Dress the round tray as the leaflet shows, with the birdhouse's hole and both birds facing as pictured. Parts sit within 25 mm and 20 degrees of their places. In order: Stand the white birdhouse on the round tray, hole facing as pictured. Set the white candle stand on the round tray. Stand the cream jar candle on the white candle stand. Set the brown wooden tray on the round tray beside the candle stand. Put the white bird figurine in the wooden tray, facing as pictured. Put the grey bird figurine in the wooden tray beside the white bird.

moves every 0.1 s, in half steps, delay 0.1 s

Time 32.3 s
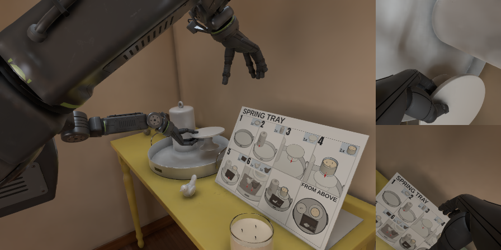C519 R528526407500600500586500551081t513490603i518589604m503590605r489590602l476588586e508476318 L498599503599499514500400492006t514469604i518450605m505451605r489455602l476453592e390563456

L505522519500492500500
hold
hold
hold
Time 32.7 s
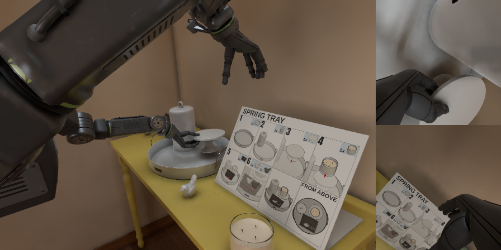C519 R528526407500600500586500551081t513490603i518589604m503590605r489590602l476588586e508476318 L499603508598499518501400492005t514469604i519450605m505451605r489455602l476453592e395564455

L499496494501500498500
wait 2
L498496496504500498500
L499498494507500501500
L499504492513500503500
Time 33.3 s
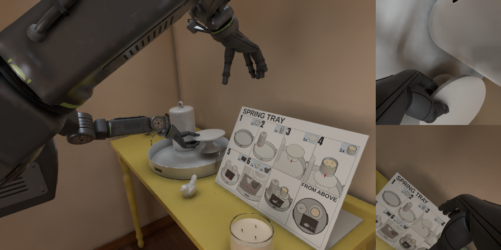C519 R528526407500600500586500551081t513490603i518589604m503590605r489590602l476588586e508476318 L499603508598499518501400491006t514469604i519450605m505451605r489455602l476453592e395564455

L499510489516500506500e503500500
L498522490
L498528493509500502500t499467480i497518491m499512494
L498530496
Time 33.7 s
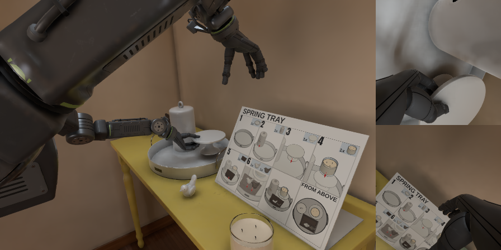C519 R528526407500600500586500551081t513490603i518589604m503590605r489590602l476588586e508476318 L499606507598501518504401484005t514469604i519450605m505451605r489455602l476453592e396565454

L498524496
L499514494i492517491r502506498
L499510494499500502500t500472487i491516492m501507496r501504499
Lt500490497i498504498m501502499r500501500
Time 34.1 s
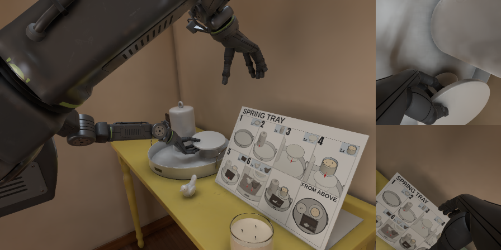C519 R528526407500600500586500551081t513490603i518589604m503590605r489590602l476588586e508476318 L498610506598501518504402483005t512471604i520452604m503453604r490454602l476453592e397566453

Lt501501500i506501499m500499500r499498500l500499500
Lt500501500i505500499m500498500r499497500l500498500
Lt499501500i503500500m500497501r499496500l500497500
Lt498501499i502499500m500496500r500496500l500497500
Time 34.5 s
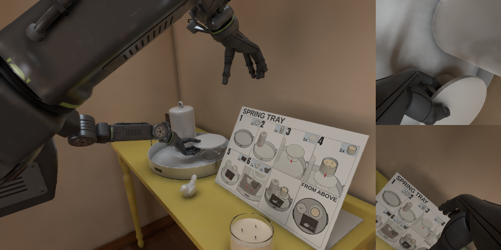C519 R528526407500600500586500551081t513490603i518589604m503590605r489590602l476588586e508476318 L499611506598501518505401484009t514474605i525451603m503453604r489454602l476452592e397566453

Lt499505500i501494501m500493501r500491500l500494500
Lt499509499i496487501m500490501r501491500l500491500
Lt500507500i494487501r500491500
Lt500503500i494493501l501493500
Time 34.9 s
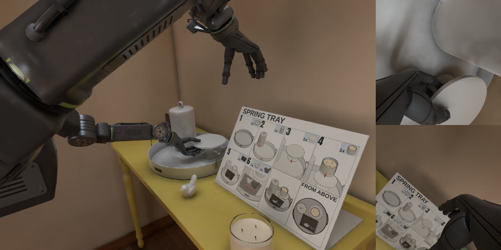C519 R528526407500600500586500551081t513490603i518589604m503590605r489590602l476588586e508476318 L499611506598501518505401484020t512478605i526445604m503446605r489446602l476446592e397566453

Li496500500l501495500
Li497503500
hold
Li498501500
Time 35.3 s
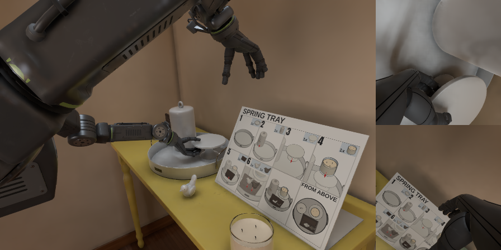C519 R528526407500600500586500551081t513490603i518589604m503590605r489590602l476588586e508476318 L499611506598501518505401483029t512482605i520439605m503441605r489440602l477438592e397566453

hold
hold
R499518489499498502500t500505501i500495501m500494500r500495500l500496502 L480496493
R501540480496494505500t500511501i500489501m500489500r500489500l500492504 L455494488
R504572467494490508500i500488501m500488500r500488500l500492504 L426488482
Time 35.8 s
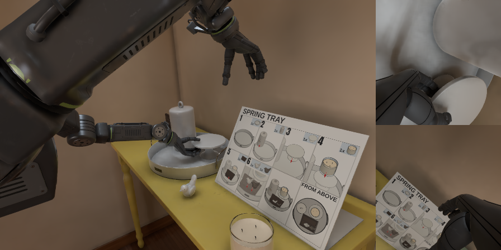C519 R528528406499600499586501552077t513494604i518584605m503584605r490585602l476584588e509477317 L496611506598502518505402483028t512481605i518440605m503441605r489440602l477438592e394566454

R506594458491486511500t500512500i500488500m500488500r500488500l500494503 L410480480503502500500
R507614451490484512500t500512500i500489500m500488500r500488500l501493503 L414468481510512503500
R507624448488482514500t500512500i500489500m500488500r500488500l501491502 L430462484520522507500
R508630447488482514500t500513500i500489500m500488500r500488500l500489501 L451462487526530509500e443448528
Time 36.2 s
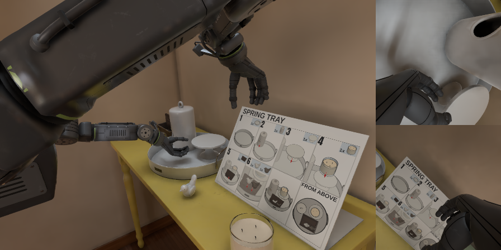C519 R529545399493600493581510558048t513509605i518569606m503569605r490570602l477575592e514485313 L482607503599502514505402479028t512481605i518440605m503441605r489440602l477438592e378562456

R508632447488482514500t500511500i500489500m500488500r500489500l500488500e525562476 L462470489531534510500
R508630447488482514500t500503500i500498500m500499500r500494500l500491500e521560478 L469474490532536511500
R506630445488482514500t501515497i500491498m500496499r500495500l500493500e519562480 L474478491534536513500
R506630445488482514500t500502500i500497500m500497500r500498500l500498500e518568484 L474478491534536513500
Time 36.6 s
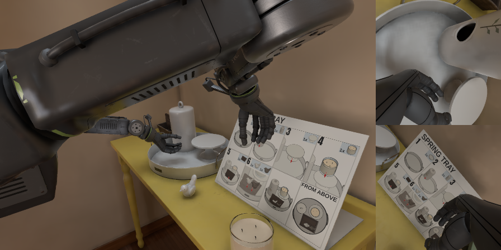C519 R531568390486598485573520566030t513519604i518560605m503562605r490560602l477562592e518495309 L477603501600508495506408460028t512481605i518440605m503441605r489440602l477438592e372554460

R506628445488482514500i500498500m500499500l500498500e516568487 L476480491534536513500
R507624448490484512500t501511497i500493499m500495499e512564492 L476480491534536513500
R506616453490484512500t500499500i500501500m500499500 L478480492534536513500
R504594461492488509500i500501500 L476480491532536511500
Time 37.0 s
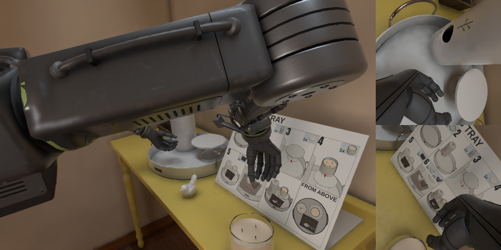C519 R532589382480595477564530571015t513528603i518554605m503557605r490558602l477560592e520506307 L473600500596518478502418443028t512481605i518440605m503441605r489440602l477438592e369549461

R502568470495490506500 L476480491532536511500
R500538482 L476478491532536511500
R501516490 L479478490534534513500
L479480490534534513500
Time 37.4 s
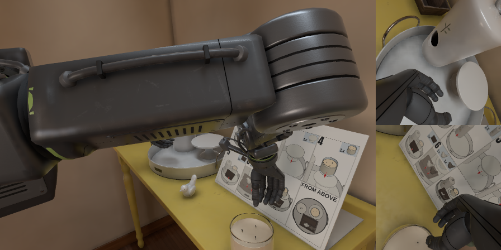C519 R532598378479594474560534573023t513521604i518557605m503557605r490558602l477560592e521511306 L469598498588530463494430429028t512481605i518440605m503441605r489440602l477438592e366544462

L479480490534536513500
L478480489532536511500
L478478489532536511500
L479478488532536511500
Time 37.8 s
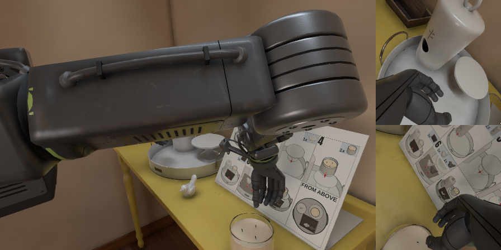C519 R532598378479594474560534573023t513521604i518557605m503557605r490558602l477560592e521511306 L465595497577544454483444419028t512481605i518440605m503441605r489440602l477438592e364540463

L478478489534536513500
L479480488534536513500
L479478488534534513500
L479480488532534511500
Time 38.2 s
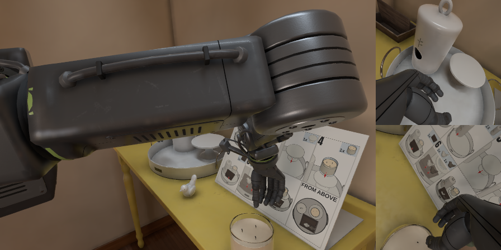C519 R532598378479594474560534573023t513521604i518557605m503557605r490558602l477560592e521511306 L462593495565557450471457414028t512481605i518440605m503441605r489440602l477438592e362536464

L479478488532534511500
L479480488532536511500
L480478486534536513500
L479480488534536513500
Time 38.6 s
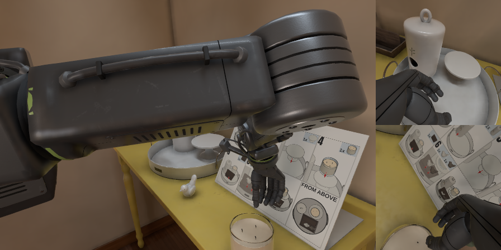C519 R532598378479594474560534573023t513521604i518557605m503557605r490558602l477560592e521511306 L457590493549572451455472415028t512481605i518440605m503441605r489440602l477438592e360529465

L479480485533534514500
L479480485531534513500
L479480485531536513500
L479480485532536511500
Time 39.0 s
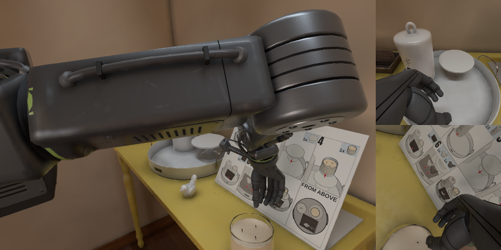C519 R532598378479594474560534573023t513521604i518557605m503557605r490558602l477560592e521511306 L454588492535583456442483421028t512481605i518440605m503441605r489440602l477438592e359525465

L479480485534536513500
L479480485534534513500
L479480485532534511500
L477482484532536511500
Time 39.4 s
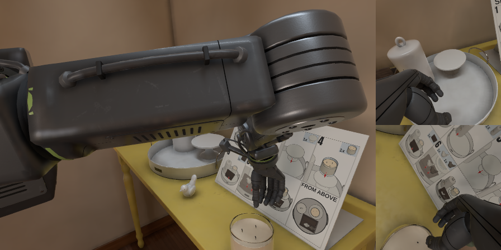C519 R532598378479594474560534573023t513521604i518557605m503557605r490558602l477560592e521511306 L450585490519593469426493433028t512481605i518440605m503441605r489440602l477438592e357516465

L479482482532536511500
L477482484533536514500
L479482485531534513500
L479482485529532512500
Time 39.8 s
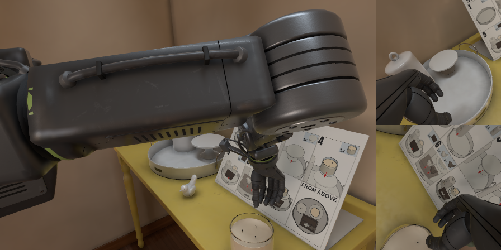C519 R532598378479594474560534573023t513521604i518557605m503557605r490558602l477560592e521511306 L446582488508598484414498449028t512481605i518440605m503441605r489440602l477438592e356509464

L482484485528530510500
L485488487524524509500
L488490490518520507500
L492494491510512503500
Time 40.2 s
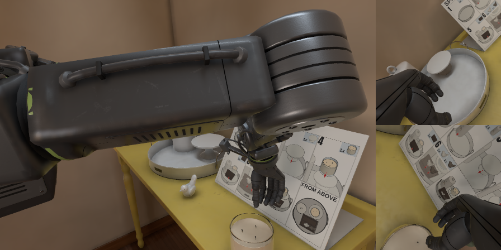C519 R532598378479594474560534573023t513521604i518557605m503557605r490558602l477560592e521511306 L443580487501600498407500463028t512481605i518440605m503441605r489440602l477438592e356503463

hold
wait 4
R498498496
R497498495
hold
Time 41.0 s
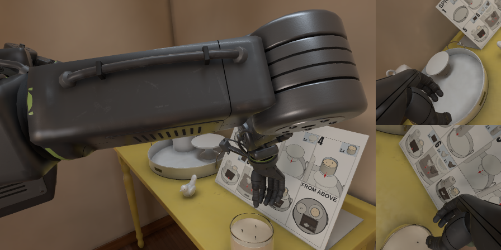C519 R532597378479594474560534573023t513521604i518557605m503557605r490558602l477560592e521511306 L443580487500600500406500465028t512481605i518440605m503441605r489440602l477438592e356502462

hold
hold
hold
R500514497
R501530496
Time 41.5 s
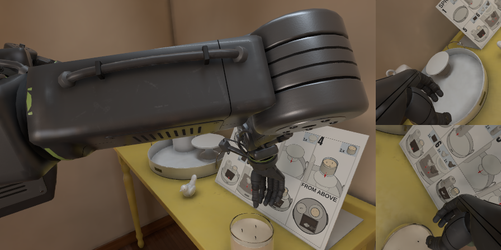C519 R532598378479594474560534573023t513521604i518557605m503557605r490558602l477560592e521511306 L443580487500600500406500465028t512481605i518440605m503441605r489440602l477438592e356502462

R501550496
R501560496
R498558496
R498546496500500500500
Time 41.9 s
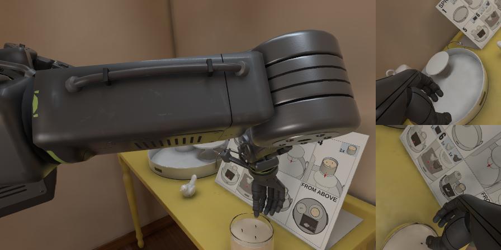C519 R532607377479594474560534573024t513521604i518557605m503557605r490558602l477560592e521517308 L443580487500600500406500465028t512481605i518440605m503441605r489440602l477438592e356502462

R497528497
hold
hold
Rt500501500i500498500m500497500r500497500l500498500
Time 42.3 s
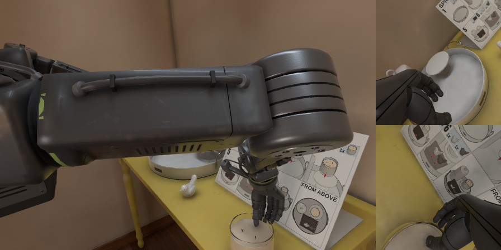C519 R532611377479594474560534573023t513521604i518557605m503557605r490558602l477560592e521519309 L443580487500600500406500465028t512481605i518440605m503441605r489440602l477438592e356502462

Rt500504500i500496500m500495500r500495500l500495500
Ri500496500m500495500r500495500
Ri500496500m500495500r500495500l500495500
Rt500503500i500496500m500495500r500495500l500494500
Ri500496500m500495500r500495500l500494500
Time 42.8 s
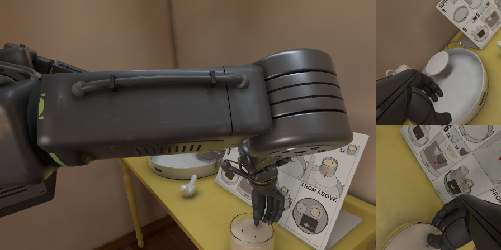C519 R532611377479594474560534573015t513525604i518553605m503552605r490553602l477555592e521519309 L443580487500600500406500465028t512481605i518440605m503441605r489440602l477438592e356502462

Rt500503500i500495500m500495500r500494500l500494500
Rt500503500i500495500m500495500r500494500l500494500
Rt500504500i500495500m500500499r500494500l500494500
R500500497t500504500
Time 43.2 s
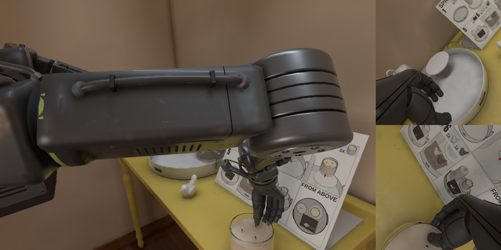C519 R532610377479594474560534573008t513527604i518548606m503547606r490545603l476547592e521519309 L443580487500600500406500465028t512481605i518440605m503441605r489440602l477438592e356502462

Rt500505500i500500499m500501499
Rt500506499
Rt500507500i500501500
Rt500508499
